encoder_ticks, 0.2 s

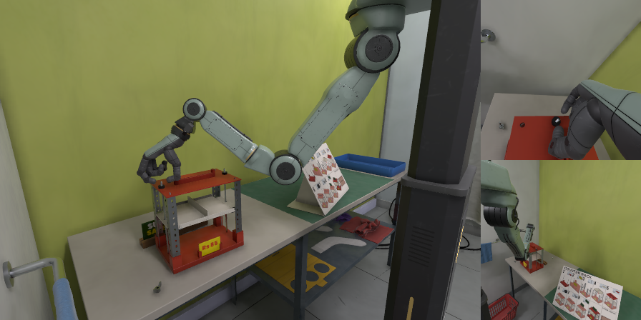R joints -39 29 100 13 -94 -4, 522 450 270, -11 7 -99, 64 77 -1, 19, tips 22 28 129, 23 79 130, 8 53 87, -14 49 77. Torso joints 731. Base. Camera -204 792 528, 70 -67 -24, -70 -72 -2
1604,2379,3190,2191,974,2008,19,22,28,129,23,79,130,8,53,87,-14,49,77,731,0,0,2048

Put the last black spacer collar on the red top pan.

1571,2384,3218,2163,974,2048,17,21,30,127,23,79,130,7,53,89,-14,48,79,731,0,0,2048
